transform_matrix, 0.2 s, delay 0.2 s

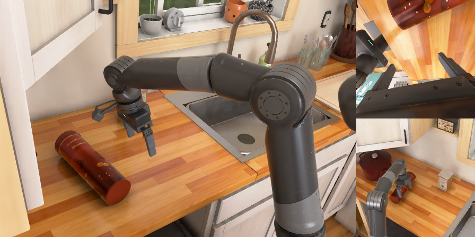R 521 155 167, -12 -22 -97, 99 1 -13, 110. Camera -133 563 777, 64 -52 -56, -57 -81 11
matrix: -0.036 0.992 -0.124 0.521 0.975 0.008 -0.220 0.155 -0.218 -0.129 -0.967 0.167; gripper: 0.110

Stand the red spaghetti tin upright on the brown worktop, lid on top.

matrix: 0.255 0.943 -0.212 0.540 0.949 -0.286 -0.132 0.167 -0.185 -0.167 -0.968 0.151
